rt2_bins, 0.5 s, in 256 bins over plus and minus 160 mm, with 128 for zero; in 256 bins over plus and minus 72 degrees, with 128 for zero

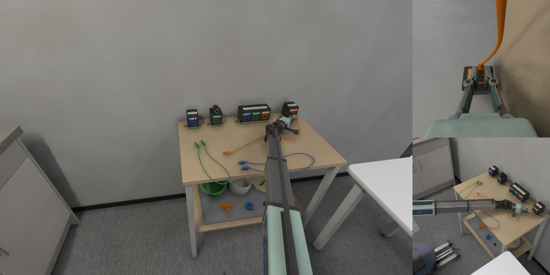R 1005 -567 48, 49 -87 1, 0 -1 -100, 11. Base. Camera 41 156 709, 78 -13 -61, -16 -99 0

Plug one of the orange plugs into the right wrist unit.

0 132 128 128 129 128 129 254 128 128 128
